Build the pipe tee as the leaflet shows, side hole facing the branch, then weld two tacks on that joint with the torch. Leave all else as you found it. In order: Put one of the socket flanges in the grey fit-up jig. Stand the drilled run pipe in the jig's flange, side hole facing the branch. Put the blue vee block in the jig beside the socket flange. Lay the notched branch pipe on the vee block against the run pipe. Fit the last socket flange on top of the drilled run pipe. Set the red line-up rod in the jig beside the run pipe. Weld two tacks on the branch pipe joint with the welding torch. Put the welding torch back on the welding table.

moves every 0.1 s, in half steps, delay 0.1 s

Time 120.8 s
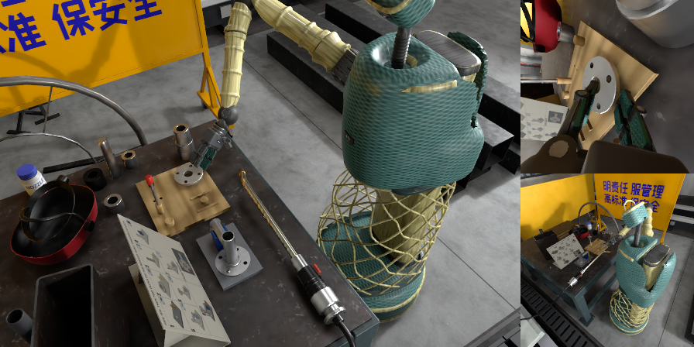C545 R419793561444565448548576544040e476668669

R500502500
R501502499
R501504499
R501506499
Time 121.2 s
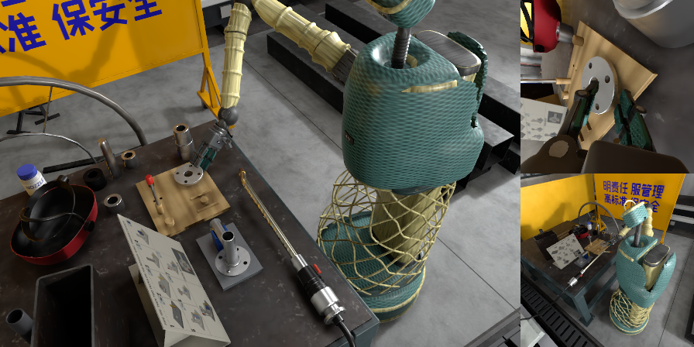C545 R418794561444565448547576544040e476669669

R500498500
R499498499
hold
hold
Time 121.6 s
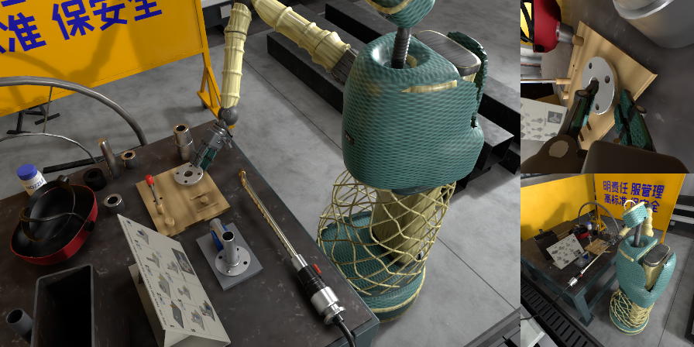C545 R418794561444565448548576544040e476669669

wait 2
R497500494
R495500491
R493500493499500501500
R496500496497500503500
